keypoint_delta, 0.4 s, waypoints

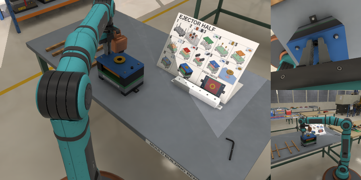R -131 652 959, 0 100 0, 77 0 64, 12. Base. Camera 793, 0 69 72, 100 -1 0

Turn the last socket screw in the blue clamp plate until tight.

R500500500505501518496501483 B500500500
